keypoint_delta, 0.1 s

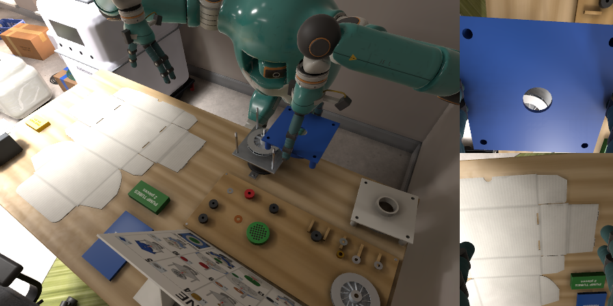R -262 449 709, 0 100 0, 83 0 -56, 126, tips 0 -75 146, 12 74 147, -12 74 147. L 135 480 454, 0 100 0, -55 0 -83, 126, tips 0 78 144, 12 -75 146, -12 -75 146. Base. Camera 1406, -5 77 64, 100 7 0

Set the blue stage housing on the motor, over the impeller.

L469500527504501505497500495t500480507i500516505m500516505 B500500500
